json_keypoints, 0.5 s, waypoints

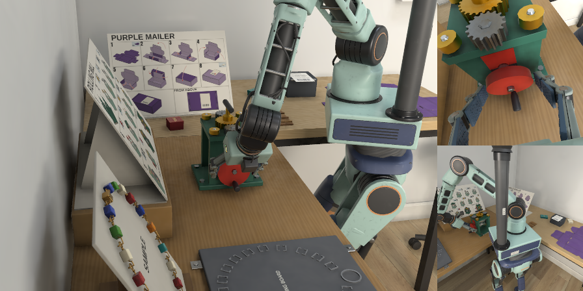R 323 262 65, 25 -65 -72, -93 -36 0, 92. Base. Camera 193 1386 633, 14 -90 -41, -99 -16 3
{"arm": {"points": [293.5, 340.1, 151.4, 375.6, 282.1, 65.2, 271.0, 241.8, 65.5]}, "base": [0.0, 0.0, 0.000]}

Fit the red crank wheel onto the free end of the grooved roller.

{"arm": {"points": [278.4, 378.6, 182.9, 360.6, 320.6, 96.8, 255.9, 280.3, 97.1]}}
